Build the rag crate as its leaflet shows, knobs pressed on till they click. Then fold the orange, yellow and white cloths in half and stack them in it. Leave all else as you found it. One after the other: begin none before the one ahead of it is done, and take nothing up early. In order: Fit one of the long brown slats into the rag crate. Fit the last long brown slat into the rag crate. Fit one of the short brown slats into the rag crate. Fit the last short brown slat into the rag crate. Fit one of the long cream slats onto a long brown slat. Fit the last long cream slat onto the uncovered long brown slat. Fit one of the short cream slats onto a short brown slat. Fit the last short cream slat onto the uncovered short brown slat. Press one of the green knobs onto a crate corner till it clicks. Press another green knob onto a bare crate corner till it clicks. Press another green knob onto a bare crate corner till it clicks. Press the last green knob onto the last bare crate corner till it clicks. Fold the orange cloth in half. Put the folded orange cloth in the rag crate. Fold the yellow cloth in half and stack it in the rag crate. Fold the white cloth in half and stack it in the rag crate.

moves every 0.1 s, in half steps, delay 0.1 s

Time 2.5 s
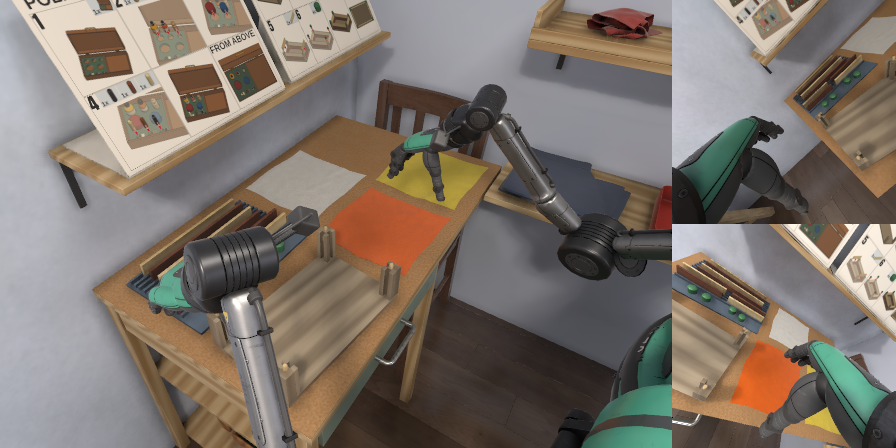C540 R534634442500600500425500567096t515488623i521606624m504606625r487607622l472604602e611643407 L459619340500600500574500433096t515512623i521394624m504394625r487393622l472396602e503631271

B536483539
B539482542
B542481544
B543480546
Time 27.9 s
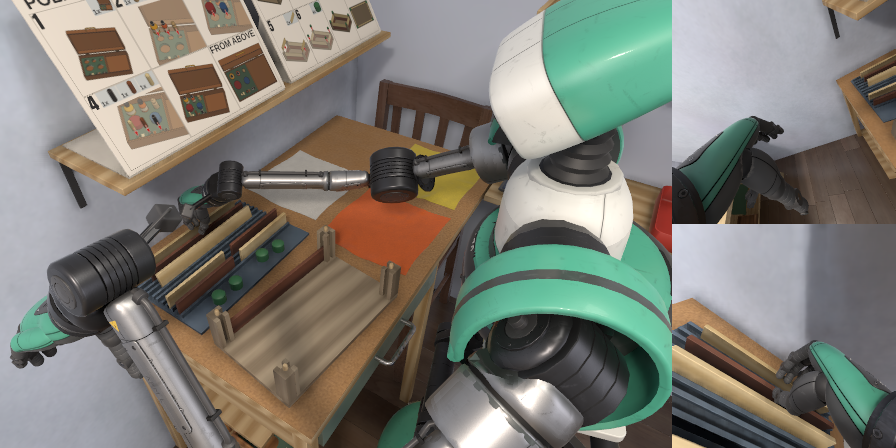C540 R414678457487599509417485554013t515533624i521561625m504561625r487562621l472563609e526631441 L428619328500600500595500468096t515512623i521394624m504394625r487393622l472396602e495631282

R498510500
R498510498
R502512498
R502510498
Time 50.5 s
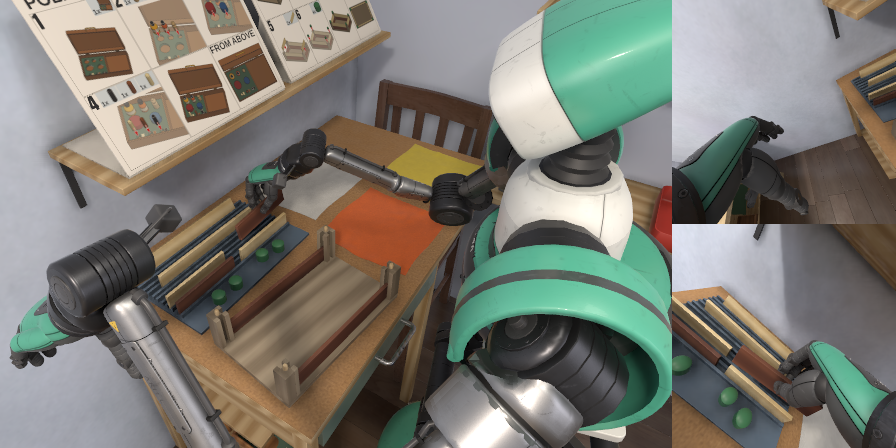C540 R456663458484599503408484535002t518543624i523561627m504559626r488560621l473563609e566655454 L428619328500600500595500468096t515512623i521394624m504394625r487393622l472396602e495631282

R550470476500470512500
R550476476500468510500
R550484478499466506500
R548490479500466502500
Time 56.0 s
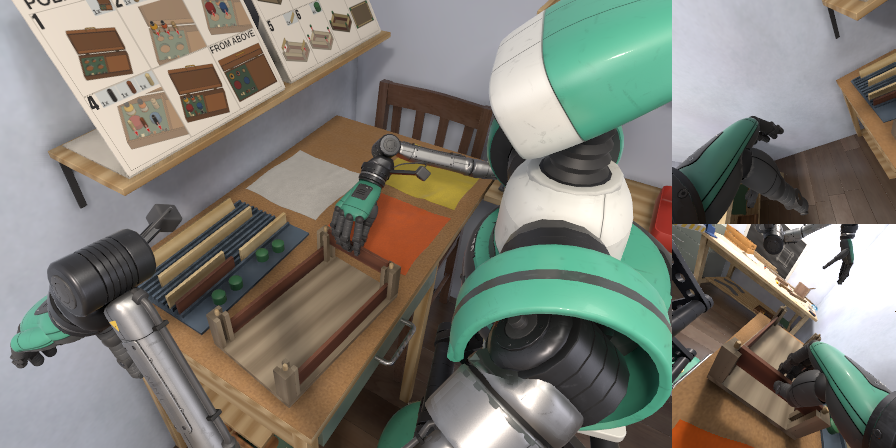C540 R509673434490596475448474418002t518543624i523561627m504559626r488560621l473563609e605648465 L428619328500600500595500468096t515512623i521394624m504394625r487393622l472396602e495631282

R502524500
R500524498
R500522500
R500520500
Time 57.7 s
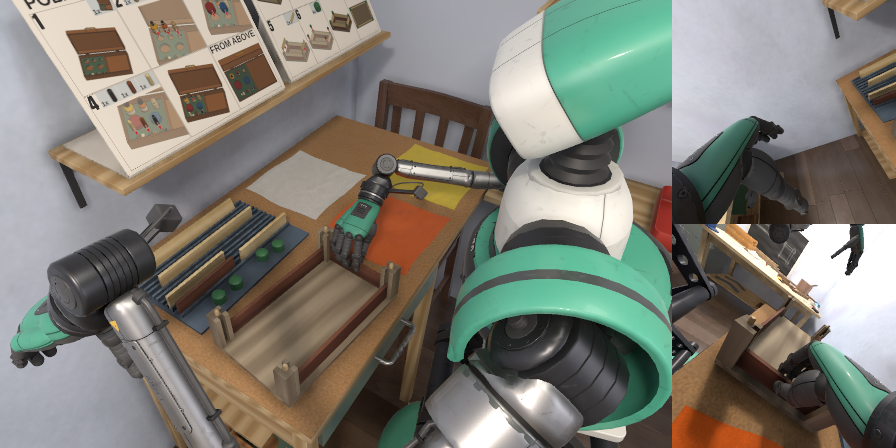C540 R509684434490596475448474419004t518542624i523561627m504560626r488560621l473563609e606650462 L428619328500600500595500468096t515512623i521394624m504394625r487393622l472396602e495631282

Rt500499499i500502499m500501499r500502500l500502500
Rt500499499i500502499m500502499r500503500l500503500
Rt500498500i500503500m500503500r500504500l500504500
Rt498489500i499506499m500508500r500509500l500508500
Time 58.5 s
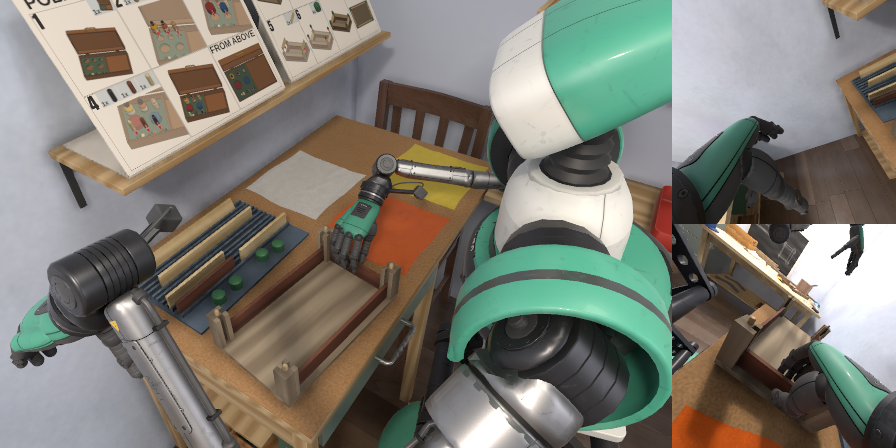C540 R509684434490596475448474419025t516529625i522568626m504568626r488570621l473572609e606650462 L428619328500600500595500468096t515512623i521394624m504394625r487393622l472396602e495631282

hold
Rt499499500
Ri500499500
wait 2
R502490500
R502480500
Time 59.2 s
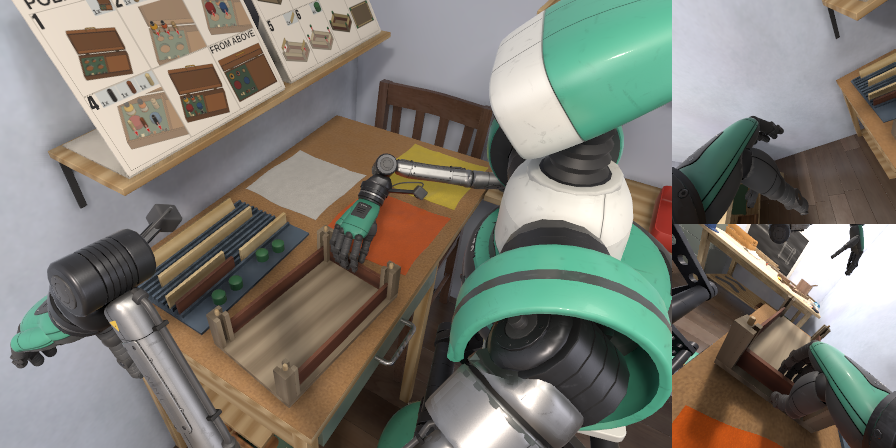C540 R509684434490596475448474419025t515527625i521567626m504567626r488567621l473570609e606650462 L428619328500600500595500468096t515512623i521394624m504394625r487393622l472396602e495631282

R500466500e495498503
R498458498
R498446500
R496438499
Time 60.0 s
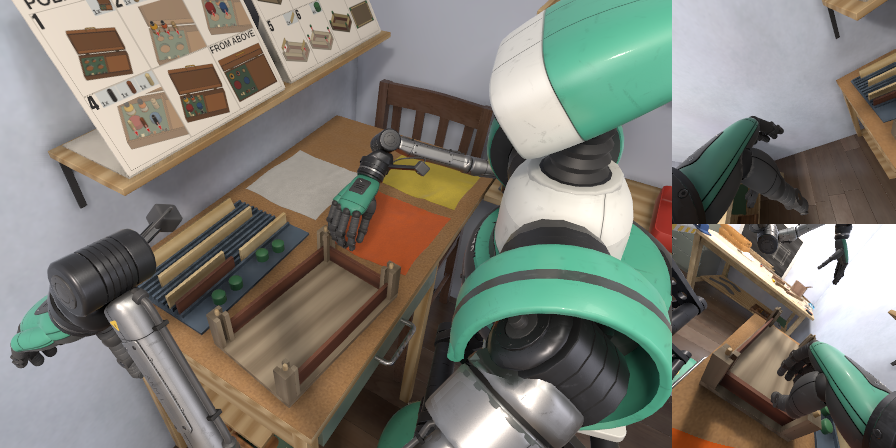C540 R507666433490597476444475421025t515527625i521567626m504567626r488567621l473570609e603648466 L428619328500600500595500468096t515512623i521394624m504394625r487393622l472396602e495631282

hold
R500500500500500500500
R496500499500502500500t500504500i500497500m500496500r500498500l500497500
R477498494502516498500t500506500i500494500m500494500r500496500l500495500
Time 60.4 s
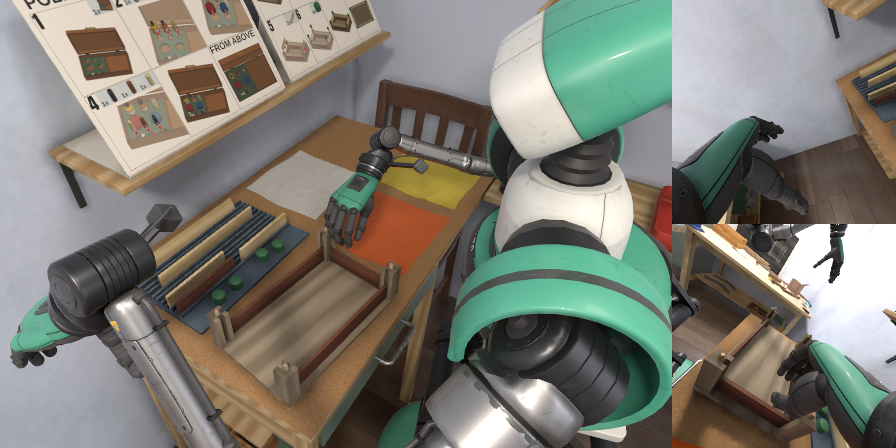C540 R506665433489597477443474422024t515527625i521566626m504566626r488567621l473569609e603648466 L428619328500600500595500468096t515512623i521394624m504394625r487393622l472396602e495631282

R456498487502530498500t500502500i500499500m500499500r499495500l500495500
R442498483502536500500t501510498i500495499m500497499
R440500484502538500500t500501500i500499500r500499500
R440500484502538500500t500507498i500495499m500496499r500499500
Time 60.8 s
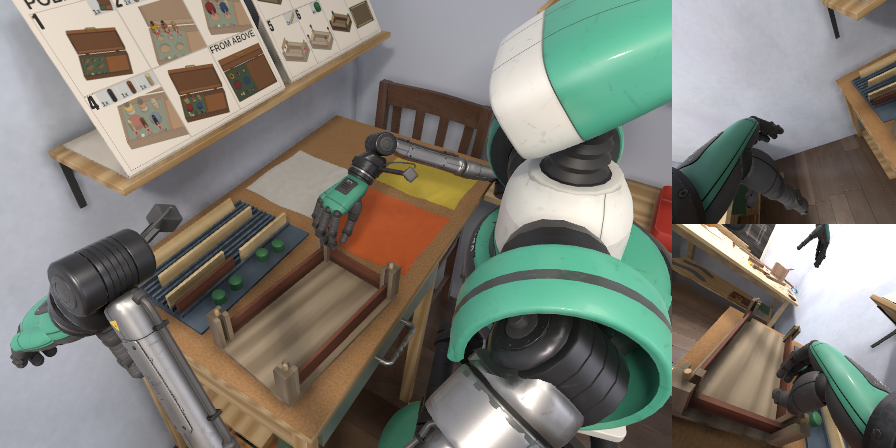C540 R495665431485597481427476436011t516535624i521561625m504562625r487562621l473564609e598650465 L428619328500600500595500468096t515512623i521394624m504394625r487393622l472396602e495631282

R440500482502540500500t499497500i500500501m500499500
R438500482502540500500i500501500e458528471
R438498482502538500500t500496501e453530464
R438498482504538501500
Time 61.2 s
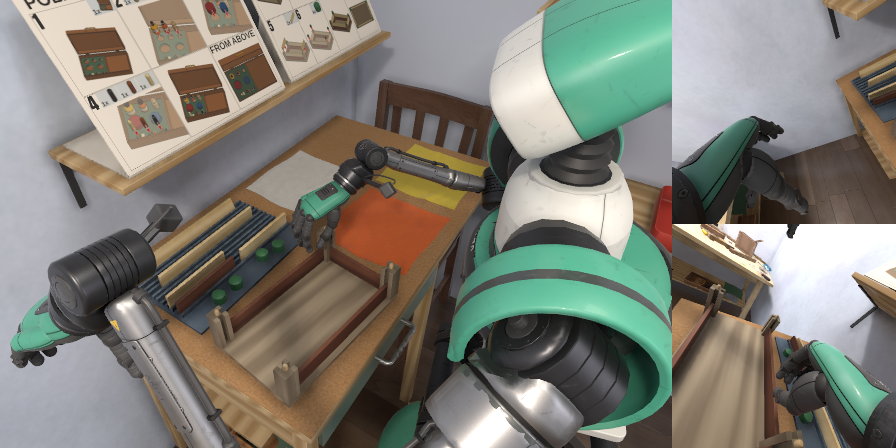C540 R483665428481597486412477458013t515533624i521561625m504561625r487562621l473564609e589655460 L428619328500600500595500468096t515512623i521394624m504394625r487393622l472396602e495631282

R440500484504540501500
R440502484504540501500
R440500482502538500500
R438500482502538498500
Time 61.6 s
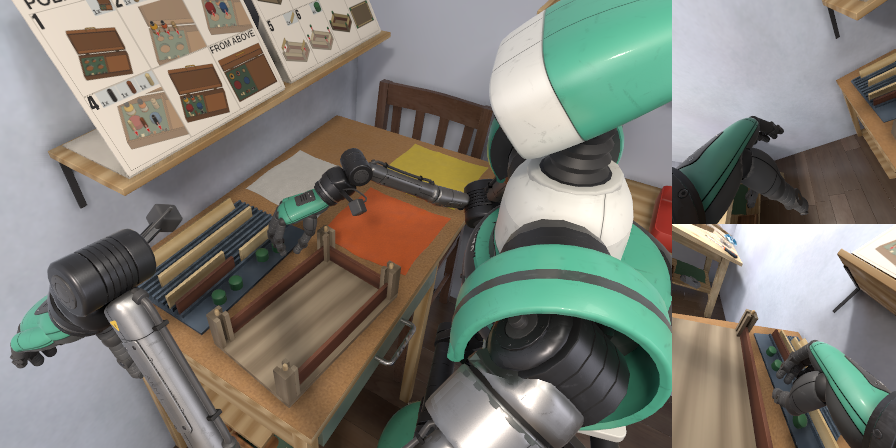C540 R471665425479598493404478483014t515532624i521561625m504561625r487562621l473564609e578660451 L428619328500600500595500468096t515512623i521394624m504394625r487393622l472396602e495631282

R438500482502540498500
R438500482504540501500
R438500482504538501500
R436502484504538501500e432490467
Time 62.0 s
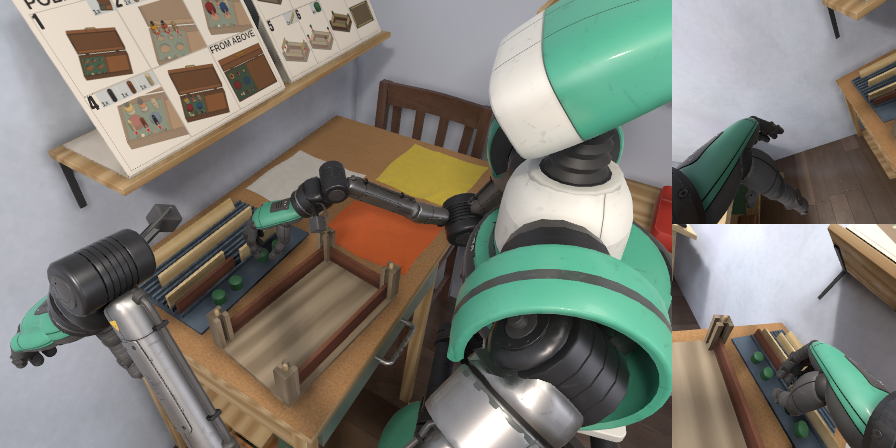C540 R458666422479598500403479509014t515532624i521561625m504561625r487562621l473564609e565661441 L428619328500600500595500468096t515512623i521394624m504394625r487393622l472396602e495631282

R431506487502538498500e427476488
R422514492502540500500e421464498
R418520495502538500500e418456493
R419524497502534500500e422452492
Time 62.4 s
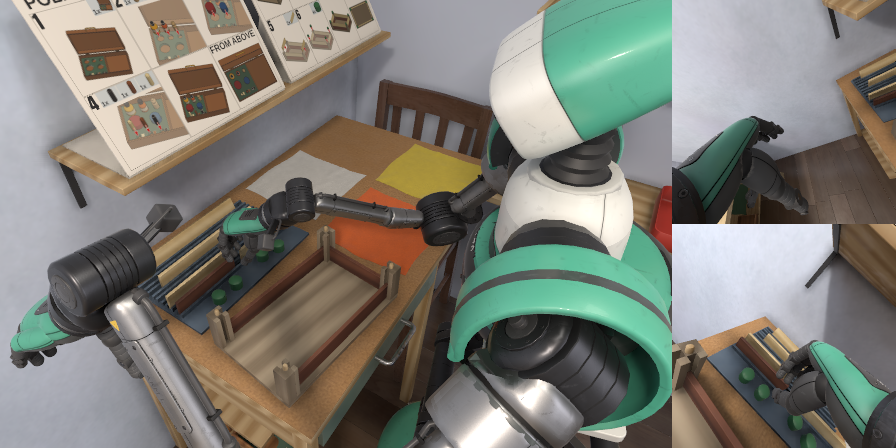C540 R443668420481598507408480535014t515532624i521561625m504561625r487562621l473564609e549655439 L428619328500600500595500468096t515512623i521394624m504394625r487393622l472396602e495630282

R423524500502532500500e427450490
R433522503500528502500e435454488
R447522504500522502500e451464478
R469526501500512502500
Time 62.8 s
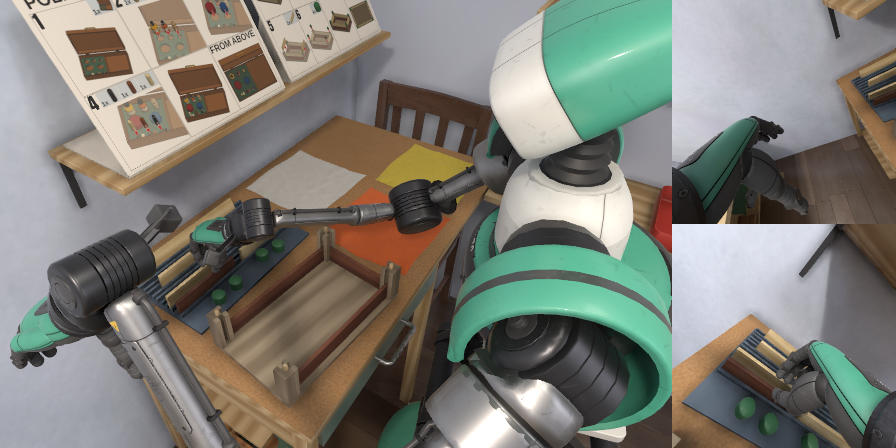C540 R429673420482598511417479552014t515532624i521561625m504561625r487562621l473564609e536646436 L428619328500600500595500468096t515512623i521394624m504394625r487393622l472396602e495631282

R486528498
R498524500500500500500
R500514500
R500508500
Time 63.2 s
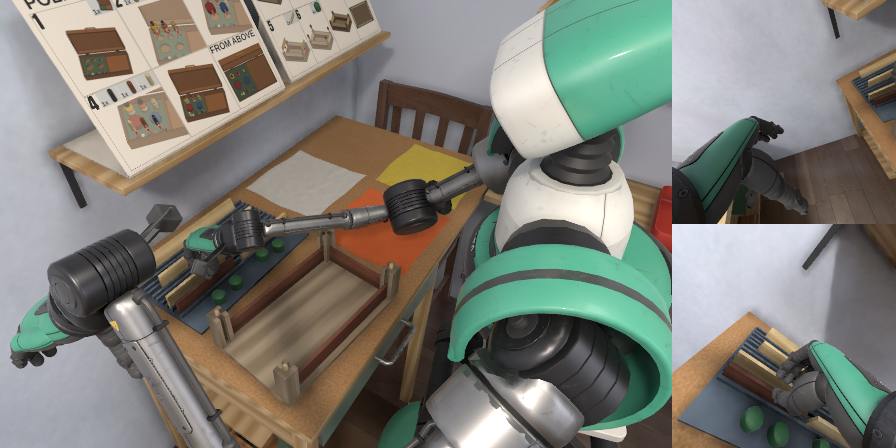C540 R427677420482598511418479553014t515532624i521561625m504561625r487562621l473564609e535645434 L428619328500600500595500468096t515512623i521394624m504394625r487393622l472396602e495630282

hold
hold
hold
R502502500
R502508500
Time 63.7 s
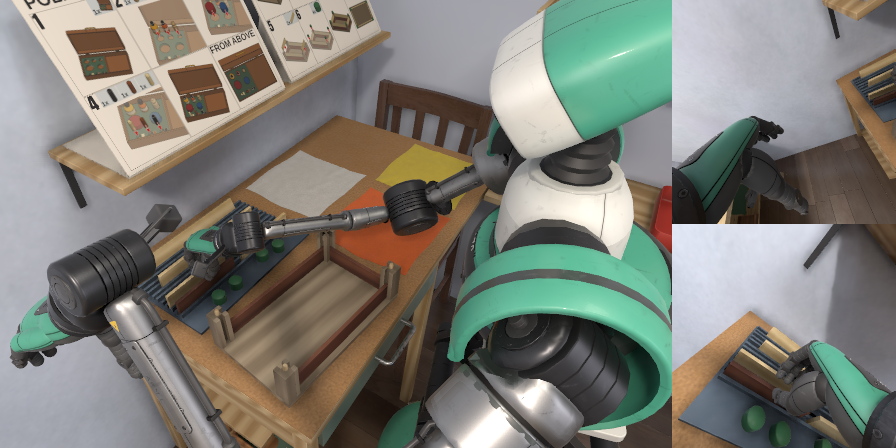C540 R427678420482598511418479553014t515532624i521561625m504561625r487562621l473564609e535645433 L428619328500600500595500468096t515512623i521394624m504394625r487393622l472396602e495630282

R502512500
R502514500
R500514500
R500516500
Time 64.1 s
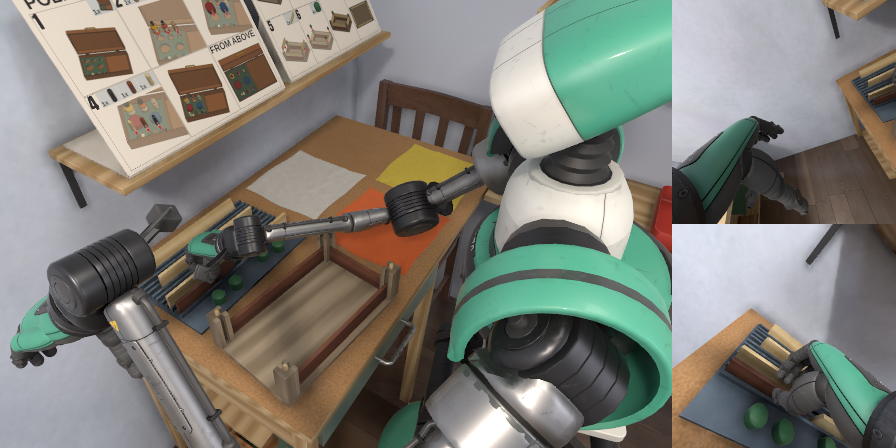C540 R427681420482598511418479553014t515532624i521561625m504561625r487562621l473564609e536646433 L428619328500600500595500468096t515512623i521394624m504394625r487393622l472396602e495630282

R500514500
R502512500
R500508500
R500506500
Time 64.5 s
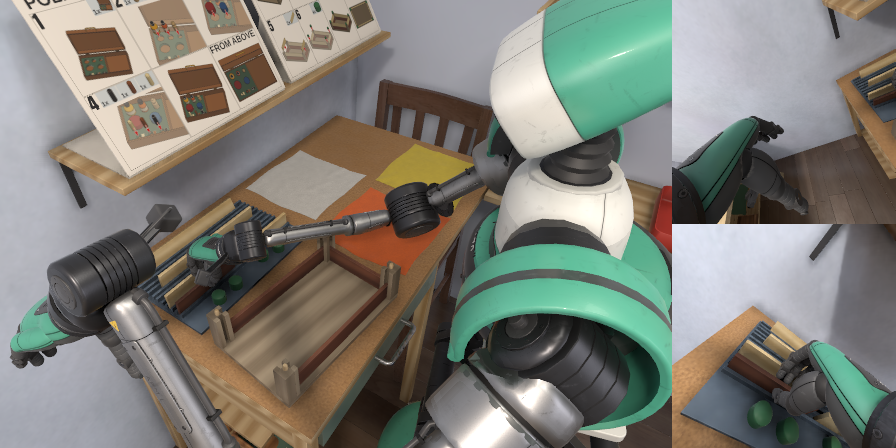C540 R427684420482598511418479553014t515532624i521561625m504561625r487562621l473564609e536647433 L428619328500600500595500468096t515512623i521394624m504394625r487393622l472396602e495630282

R500504500
hold
hold
hold
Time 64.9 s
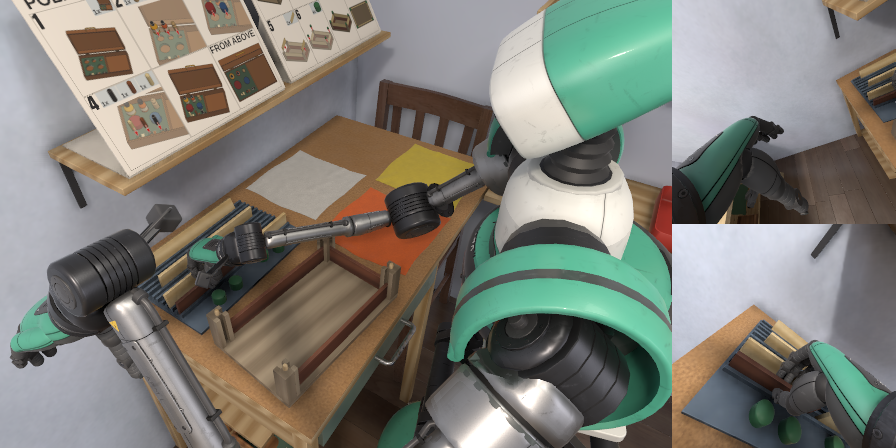C540 R427684420482598511418479553014t515532624i521561625m504561625r487562621l473564609e536647433 L428619328500600500595500468096t515512623i521394624m504394625r487393622l472396602e495630282

Rt501509500i500494500m500496501
hold
Ri500494500m500497500
Rt500507498i500494499m500498499
Rt500510497i500494499m500497498
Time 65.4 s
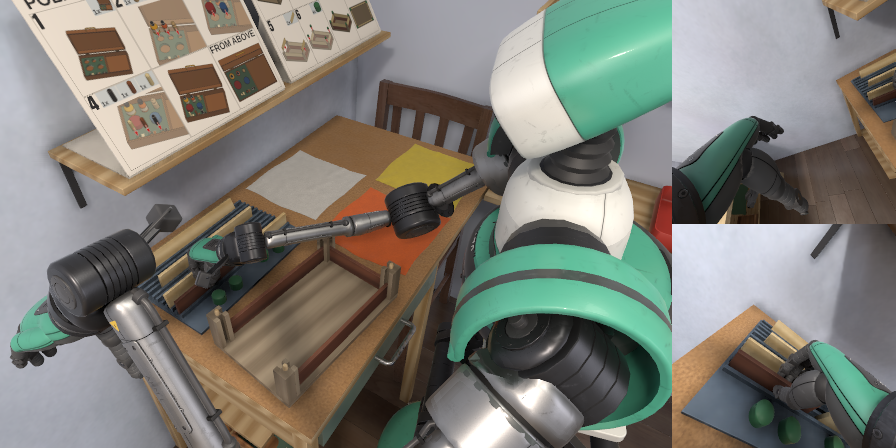C540 R427684420482598511418479553006t516537625i521558626m504558626r487562621l473564609e536647433 L428619328500600500595500468096t515512623i521394624m504394625r487393622l472396602e495630282

Rt500513495i500494499m500496498
Rt500515494i499493498m500495497
Rt500516494i498490497
R500498500t500518493i498488496m501494497
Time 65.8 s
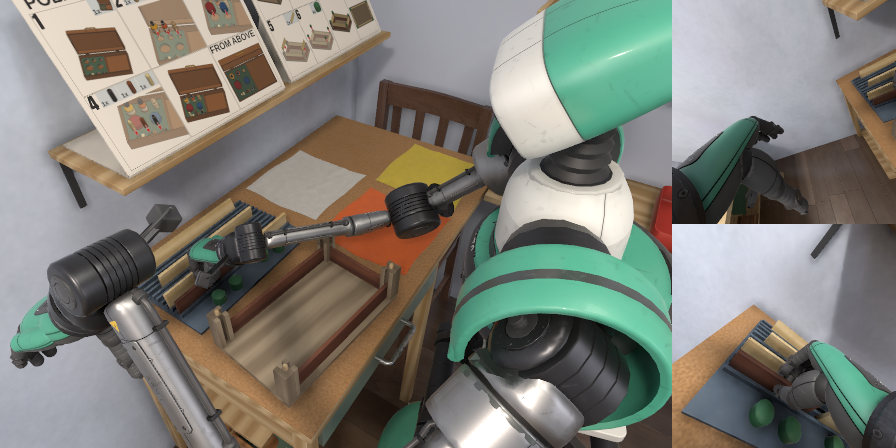C540 R427684420482598511418479553004t515539624i521557627m504558625r487562621l473564609e536647433 L428619328500600500595500468096t515512623i521394624m504394625r487393622l472396602e495630282

hold
hold
R500496500
R500490500
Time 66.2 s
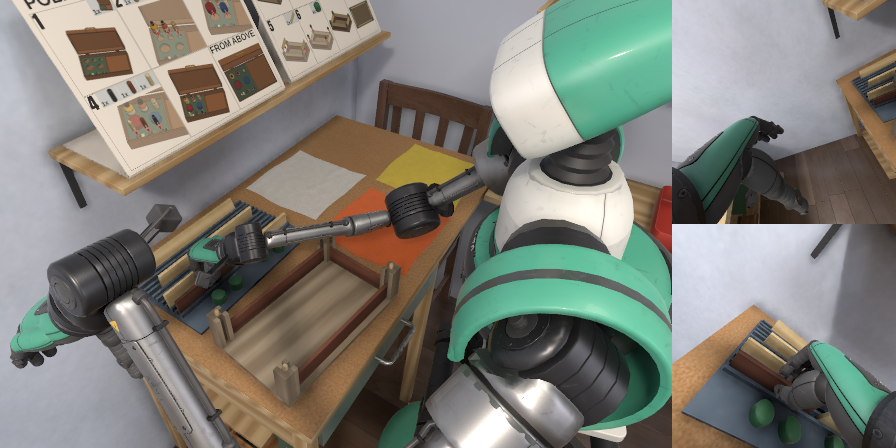C540 R427684420482598511418479553004t515539624i520557627m504558625r487562621l473564609e536647433 L428619328500600500595500468096t515512623i521394624m504394625r487393622l472396602e495630282

R500484500
R500480500
R500474500
R500468500
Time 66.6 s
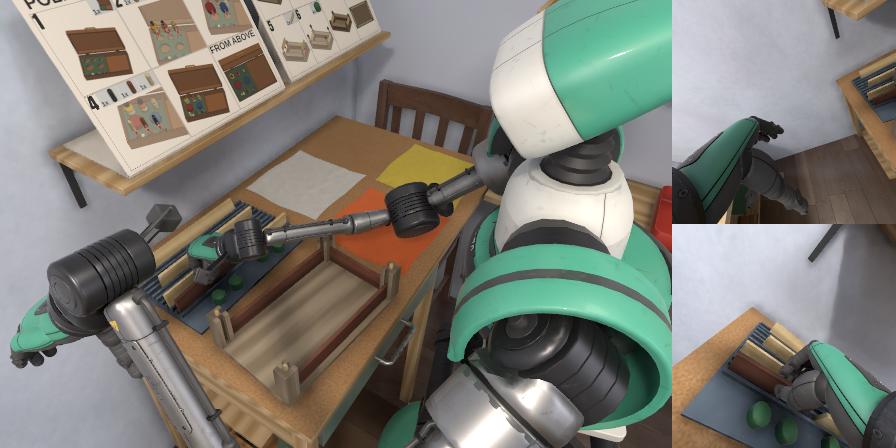C540 R427681420482598511418479553003t514539624i520557627m504558625r487562621l473564609e536646433 L428619328500600500595500468096t515512623i521394624m504394625r487393622l472396602e495630282

R500464500
R500466500
R500468500
R500474500
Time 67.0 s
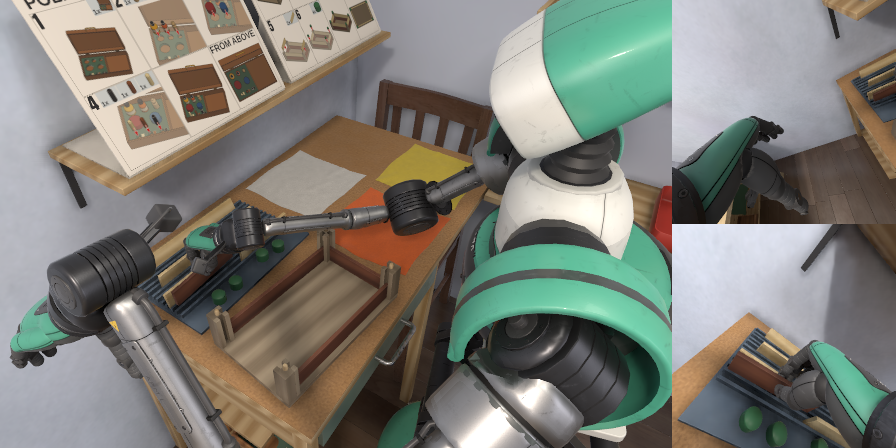C540 R427674420482598511418479553003t514539624i520557627m504558625r487562621l473564609e535645434 L428619328500600500595500468096t515512623i521394624m504394625r487393622l472396602e495630282

R500480500
R500486500
R500492500
hold
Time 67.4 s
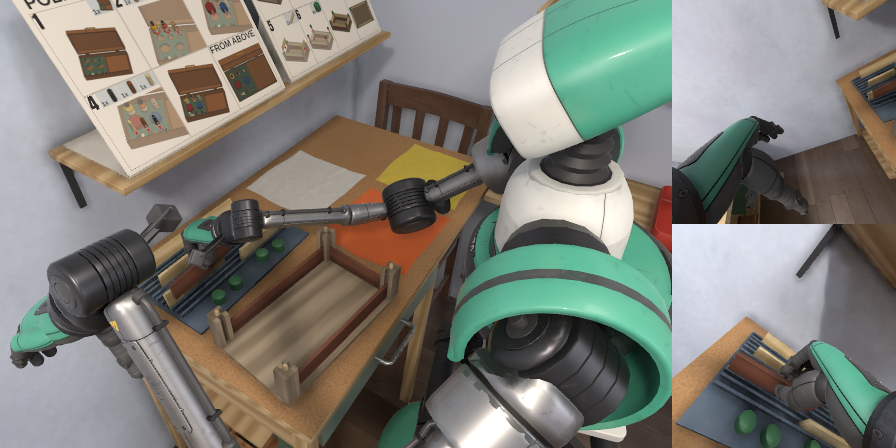C540 R427671420482598511418479553003t514539624i520557627m504558625r487562621l473564609e534644434 L428619328500600500595500468096t515512623i521394624m504394625r487393622l472396602e495630282

R502498500
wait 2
R502496498
R505492495500496502500
R508484489500492502500
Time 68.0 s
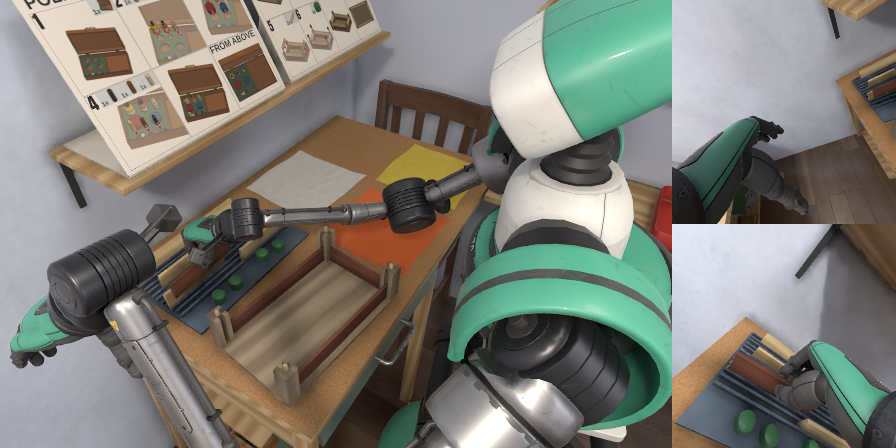C540 R427670420482598511418479553003t514539624i520557627m504558625r487562621l473564609e535645434 L428619328500600500595500468096t515512623i521394624m504394625r487393622l472396602e495630282

R512480486497490504500e507504517
R515472482497488504500
R517468480497484504500
R521460473495480503500e512500524
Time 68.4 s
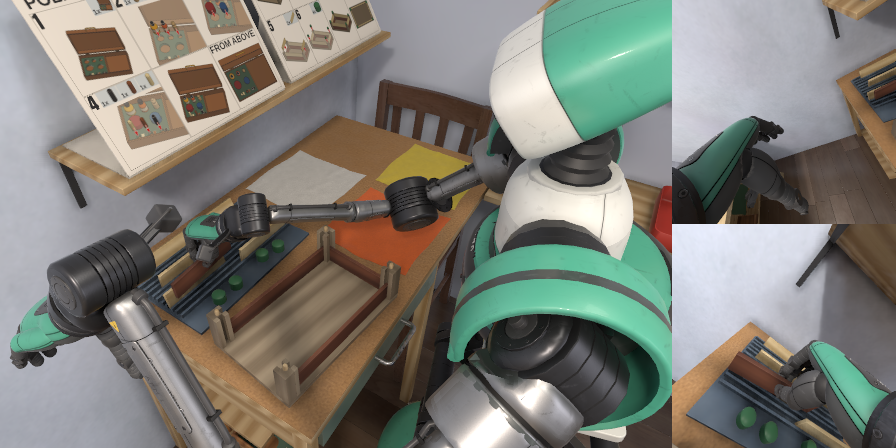C540 R430665417479597509415477547003t514539624i520557627m504558625r487562621l473564609e537646437 L428619328500600500595500468096t515512623i521394624m504394625r487393622l472396602e495631282

R525460470495478503500e512500528
R525460468495474503500
R528468466495470503500
R526476466498468502500
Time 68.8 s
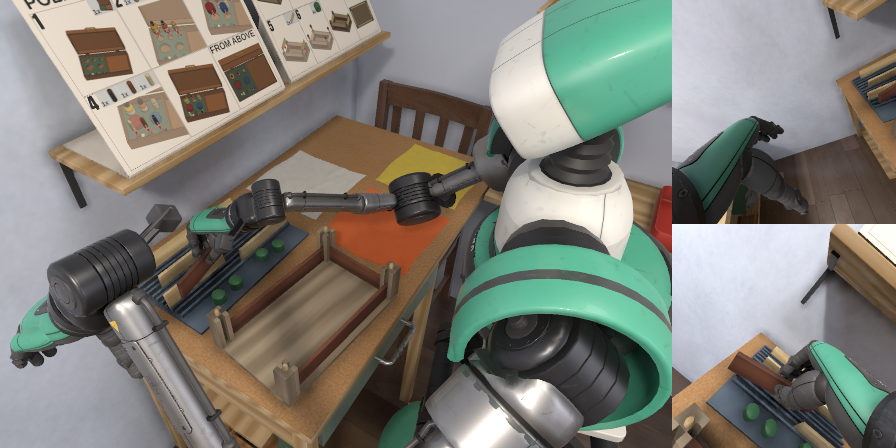C540 R434658410475597502409476533003t514539624i520557627m504558625r487562621l473564609e540646443 L428619328500600500595500468096t515512623i521394624m504394625r487393622l472396602e495631282

R526488466498466502500
R526496466498466500500
R526500466500464500500
R526498466500464500500
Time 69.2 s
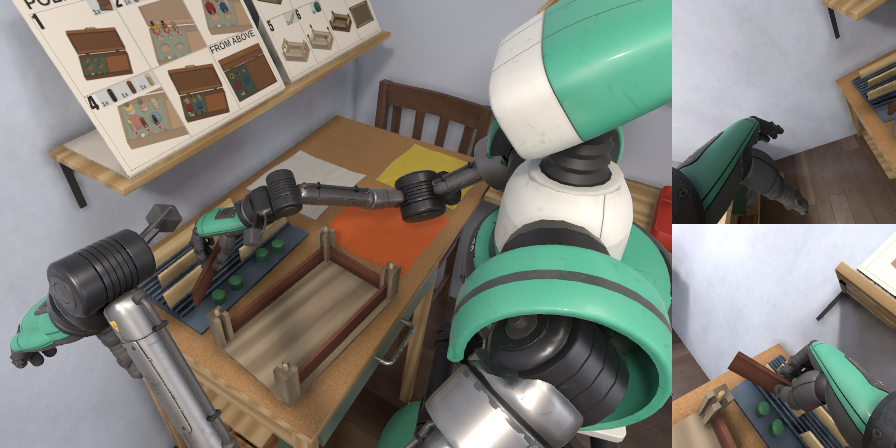C540 R440655403475597495404476510003t514539624i520557627m504558625r487562621l473564609e543647446 L428619328500600500595500468096t515512623i521394624m504394625r487393622l472396602e495631282

R525500468500466500500
R523498467498466500500
R524500465498466500500
R524498465498466500500
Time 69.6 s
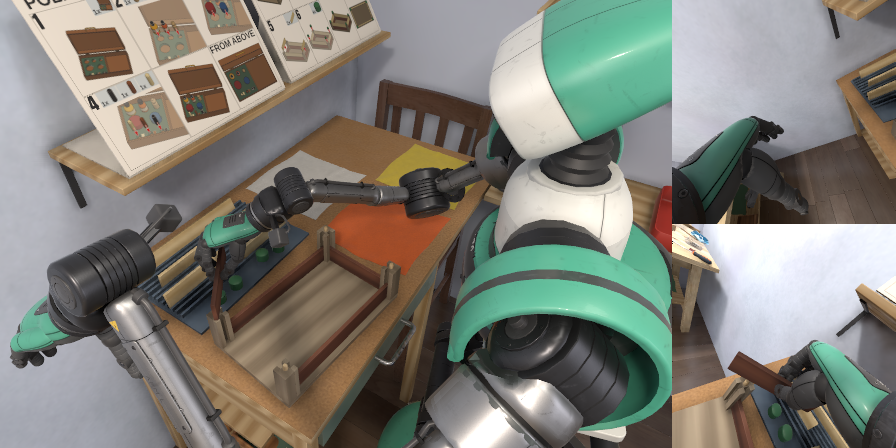C540 R445655396477597490404475486003t514539624i520557627m504558625r487562621l473564609e545647449 L428619328500600500595500468096t515512623i521394624m504394625r487393622l472396602e495631282

R525500468500466500500
R525498468500464500500
R524498465500464500500
R524498465500466500500
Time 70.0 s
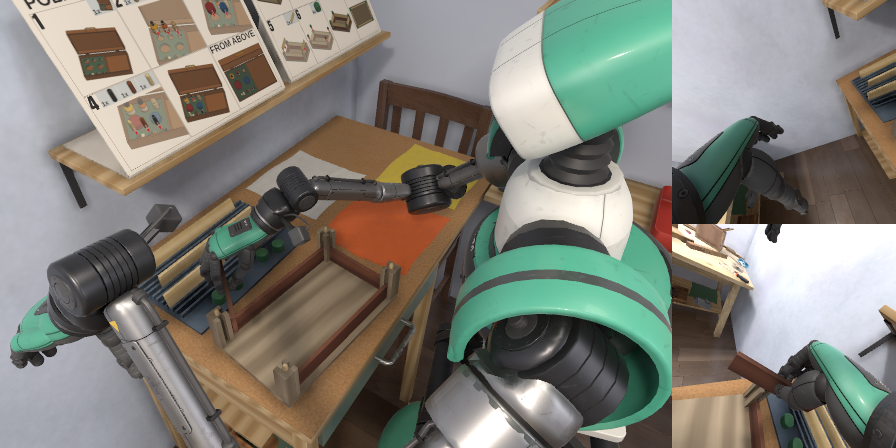C540 R450655389480597485410475463003t514539624i520557627m504558625r487562621l473564609e545646451 L428619328500600500595500468096t515512623i521394624m504394625r487393622l472396602e495631282

R523498467498466500500
R523500469498468498500
R521500471500470498500
R519500473500472500500
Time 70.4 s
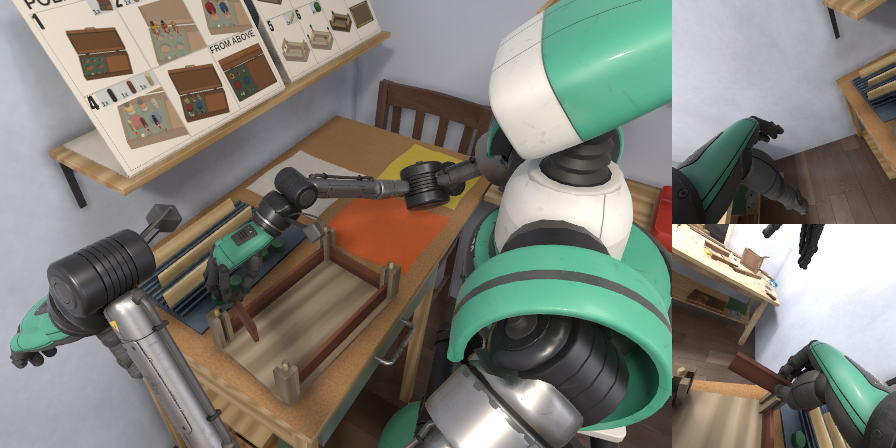C540 R455656382485597480421476443003t514539624i520557627m504558625r487562621l473564609e544645452 L428619328500600500595500468096t515512623i521394624m504394625r487393622l472396602e495631282

R516500474500476500500
R516508478498480500500
R513514482498482500500
R510520485500486500500
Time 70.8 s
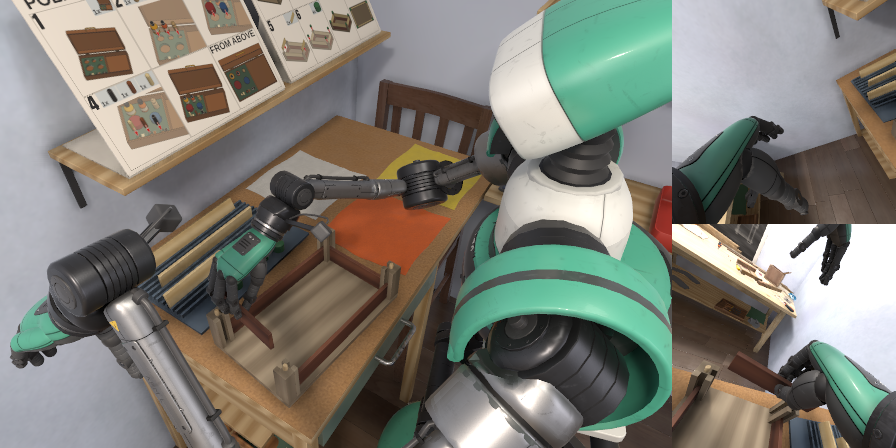C540 R458657377488597478432476431003t514539624i520557627m504558625r487562621l473564609e544645451 L428619328500600500595500468096t515512623i521394624m504394625r487393622l472396602e495631282

R508518489500490500500
R508512491500492500500
R505508495
R502502498500498500500
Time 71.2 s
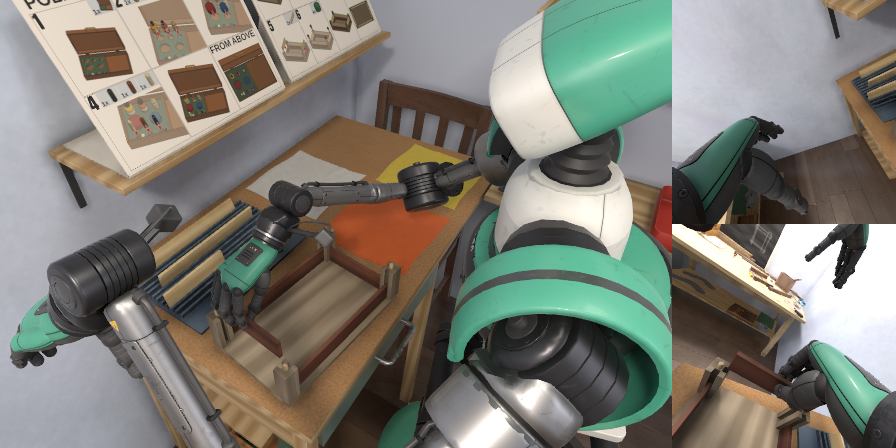C540 R460660374489597477437476426003t514539624i520557627m504558625r487562621l473564609e544645451 L428619328500600500595500468096t515512623i521394624m504394625r487393622l472396602e495631282

hold
hold
R500500500
hold
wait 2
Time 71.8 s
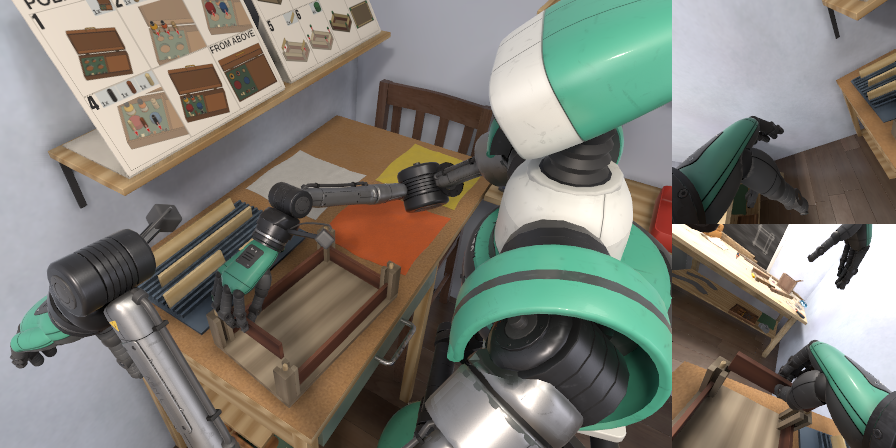C540 R460660374490597477437476426003t514539624i520557627m504558625r487562621l473564609e544645451 L428619328500600500595500468096t515512623i521394624m504394625r487393622l472396602e495631282

R500500498
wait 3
R502502500
R502504498502502500500
R501504496504502503500
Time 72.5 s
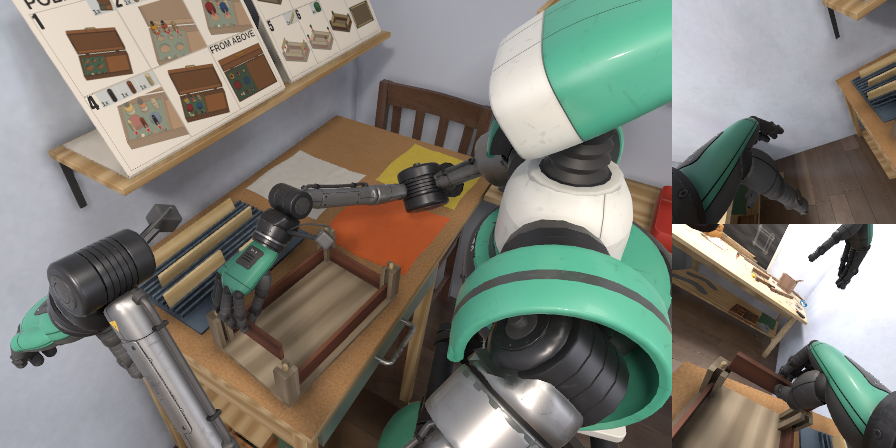C540 R460661374489597478437476426003t514539624i520557627m504558625r487562621l473564609e544646451 L428619328500600500595500468096t515512623i521394624m504394625r487393622l472396602e495631282

R501504494504502503500
R501504494
R501504496502502500500
hold
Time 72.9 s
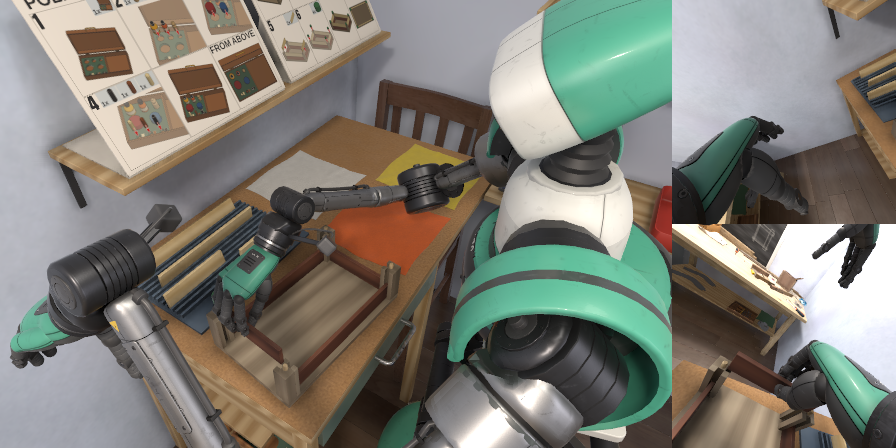C540 R460662373488597479437477426003t514539624i520557627m504558625r487562621l473564609e544646450 L428619328500600500595500468096t515512623i521394624m504394625r487393622l472396602e495631282

R502500500502500500500
hold
hold
R500502500
R500504500
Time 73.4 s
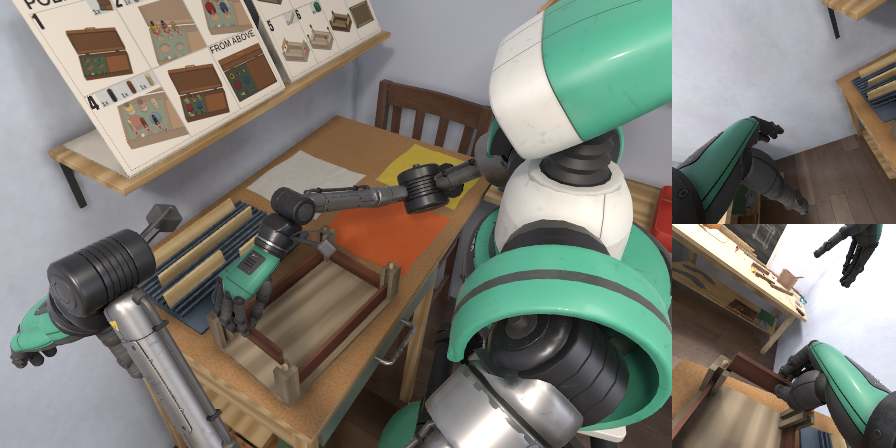C540 R460662373488597481436477426003t514539624i520557627m504558625r487562621l473564609e544646450 L428619328500600500595500468096t515512623i521394624m504394625r487393622l472396602e495631282

R500506500
R500506500
R500508500
R500512500
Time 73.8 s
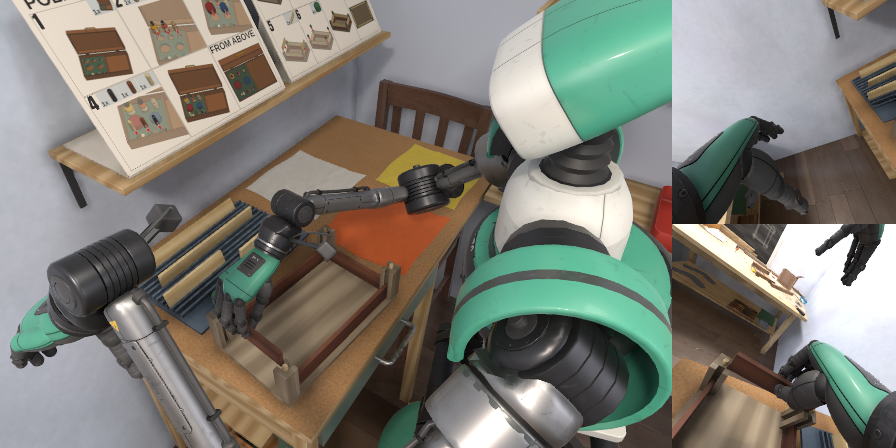C540 R460664373488597481436477426003t514539624i520557627m504558625r487562621l473564609e544646450 L428619328500600500595500468096t515512623i521394624m504394625r487393622l472396602e495631282

R500514500
R502514500
R502516500
R500518500
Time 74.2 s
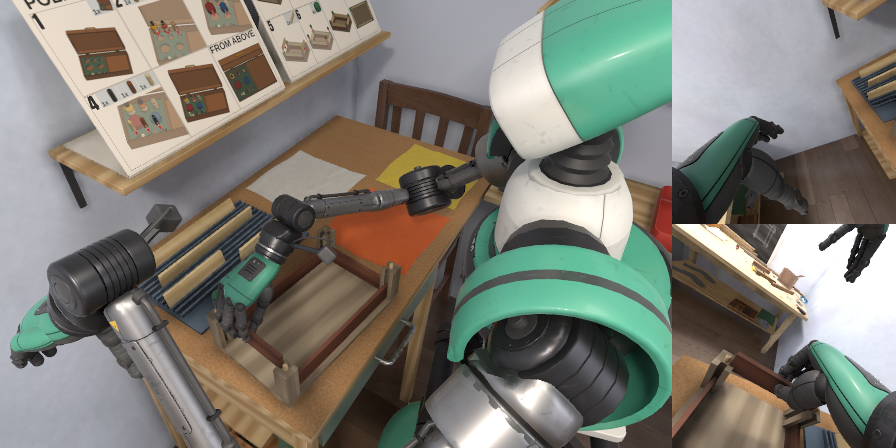C540 R460667373488597481436477426003t514539624i520557627m504558625r487562621l473564609e545647450 L428619328500600500595500468096t515512623i521394624m504394625r487393622l472396602e495631282

R500520500
R500520500
R502524500
R502526500
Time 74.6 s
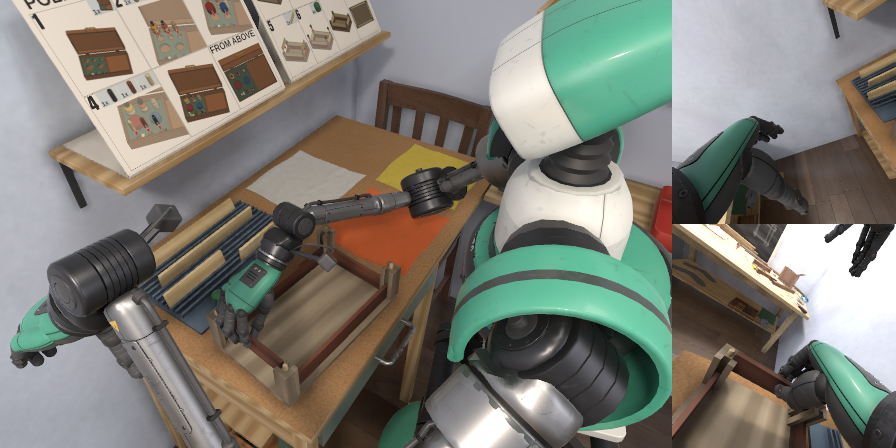C540 R460671373488597481436478426003t514539624i520557627m504558625r487562621l473564609e546648449 L428619328500600500595500468096t515512623i521394624m504394625r487393622l472396602e495631282

R502526500
R500524500
R500522500
R500520500e504500503
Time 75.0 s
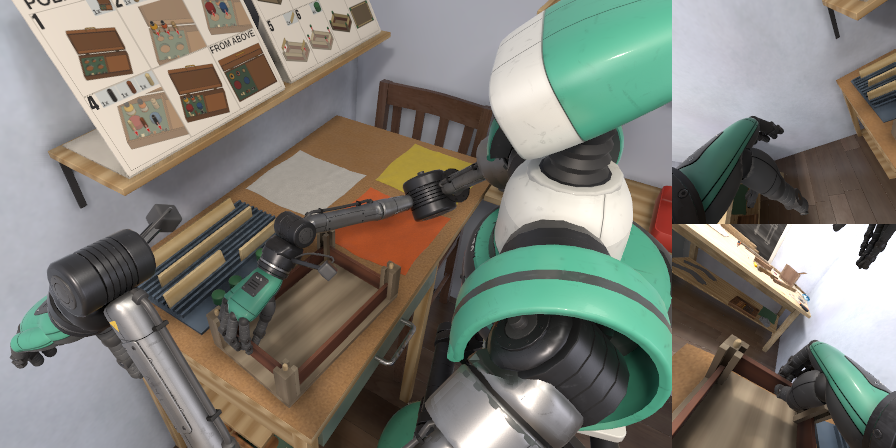C540 R460676373488597481436477426003t514539624i520557627m504558625r487562621l473564609e548650449 L428619328500600500595500468096t515512623i521394624m504394625r487393622l472396602e495631282

R500520500
R500518500
R502516500
R502514500
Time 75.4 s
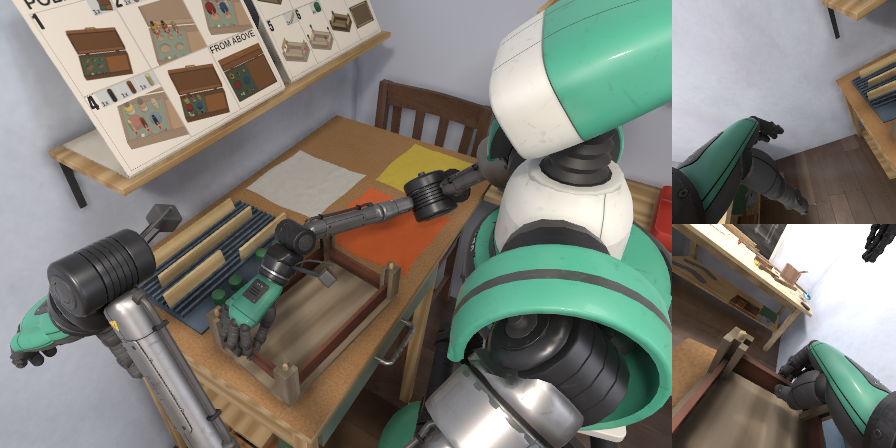C540 R460680373488597480436477426003t514539624i520557627m504558625r487562621l473564609e548650449 L428619328500600500595500468096t515512623i521394624m504394625r487393622l472396602e495631282

R500512500
R500510500
R500508500
R500506500
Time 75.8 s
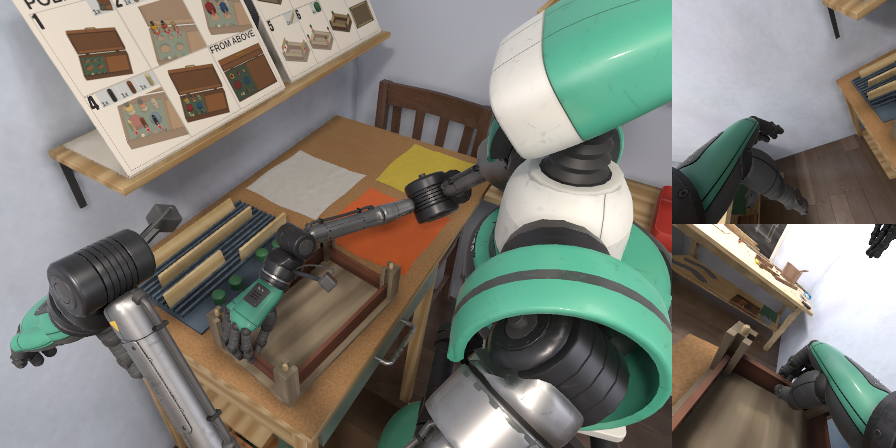C540 R460683373488597481436477426003t514539624i520557627m504558625r487562621l473564609e549650448 L428619328500600500595500468096t515512623i521394624m504394625r487393622l472396602e495631282

hold
hold
R502500500
hold
hold
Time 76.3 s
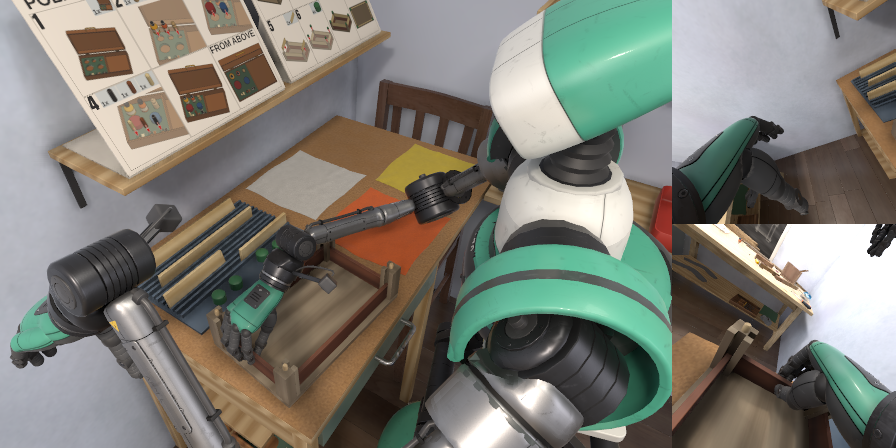C540 R460683373488597481436477426003t514539624i520557627m504558625r487562621l473564609e549650448 L428619328500600500595500468096t515512623i521394624m504394625r487393622l472396602e495631282

hold
Rt499501499i500494498m500499500
Rt500499500i500499500m500499500
Ri500501500m500501500r500501500l500501500
Rt500499500i500502500m500502500r500502500l500502500
Rt500499500i500502500m500503500r500503500l500503500
Rt500498500i500503500m500503500r500504500l500504500
Rt501492500i500509499m500508500r500508500l500508500
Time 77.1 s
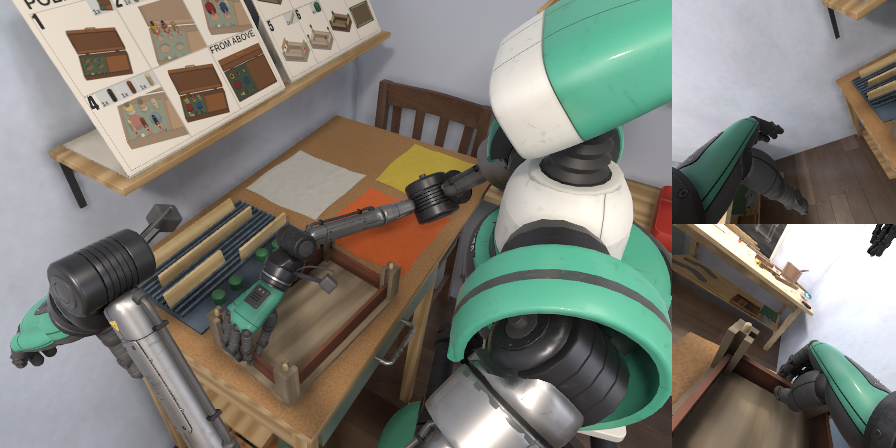C540 R460683373488597481436477426010t514536624i520560627m504561626r487565621l473567610e549650448 L428619328500600500595500468096t515512623i521394624m504394625r487393622l472396602e495631282

Ri500508499m500506500l500506500
Rt501494500i501505499m500503500r500503500l500502500
Rr500498500l500498500
Ri500499500r500496500l500496500
